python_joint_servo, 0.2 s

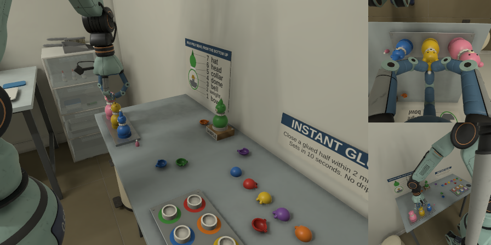R joints -48 18 115 -11 42 -4, 273 316 920, 0 -1 -100, 49 87 -1, 7, tips 0 -12 133, 10 6 133, -10 5 133. Torso joints 239. Base. Camera 145 -501 1239, 38 79 -47, 89 -45 -4
arm.servo_j([-0.838, 0.310, 2.007, -0.196, 0.733, -0.076])
arm.gripper.move(0.007)
arm.move_thumb(0.000, -0.012, 0.133)
arm.move_index(0.010, 0.006, 0.133)
arm.move_middle(-0.010, 0.005, 0.133)
torso.move(0.239)
base.move(0.000, 0.000, 0.000)

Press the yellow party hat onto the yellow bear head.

arm.servo_j([-0.838, 0.311, 2.006, -0.191, 0.729, -0.080])
arm.gripper.move(0.000)
arm.move_thumb(0.000, -0.003, 0.127)
arm.move_index(-0.001, -0.001, 0.123)
arm.move_middle(0.002, -0.001, 0.123)
